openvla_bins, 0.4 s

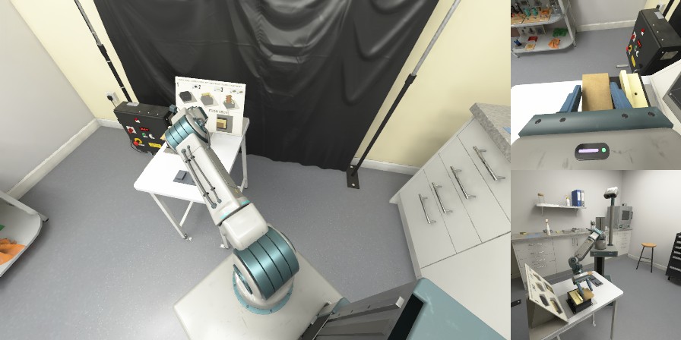R -424 -178 1016, -78 25 57, 21 -76 62, 54. Base. Camera 761, 0 -64 -77

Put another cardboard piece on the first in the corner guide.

130 128 132 128 128 127 161 128 128 128
